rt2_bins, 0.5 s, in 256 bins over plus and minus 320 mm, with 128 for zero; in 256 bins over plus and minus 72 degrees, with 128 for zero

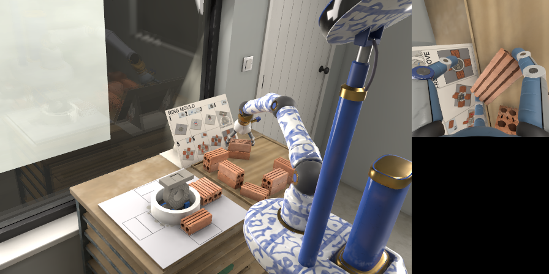R 679 -402 105, 34 -36 -87, -61 62 -50, 116, tips 0 -54 147, 65 32 149, -65 33 149. Base. Camera -384 961 984, 62 -64 -46, -69 -72 7

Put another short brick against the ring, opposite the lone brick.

0 128 128 135 128 128 128 73 128 128 128 128 128 128 128 128 128 128 128 128
